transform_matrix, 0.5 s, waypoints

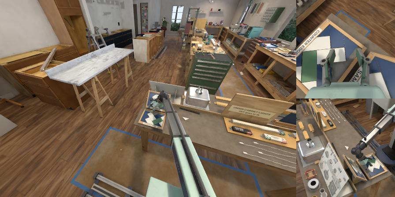R 740 404 873, -40 53 -75, 77 64 4, 61. Base. Camera 35 196 1685, 71 23 -66, 31 -95 0
matrix: -0.503 0.768 -0.396 0.740 0.562 0.639 0.525 0.404 0.657 0.042 -0.753 0.873; gripper: 0.061
base: 0.000 0.000 0.000

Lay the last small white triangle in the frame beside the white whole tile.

matrix: -0.244 0.947 -0.209 0.762 0.642 0.319 0.697 0.203 0.726 0.036 -0.686 0.877
